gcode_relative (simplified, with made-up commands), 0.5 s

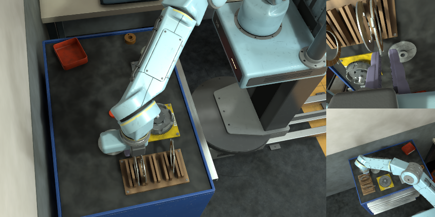R 576 424 100, 1 0 -100, 100 0 1, 13. Camera 653 800 935, -18 -49 -85, -97 23 7

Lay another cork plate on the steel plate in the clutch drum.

G91 G1 X0.0 Y0.0 Z0.0 A0.0 B0.0 C0.0 S0.0
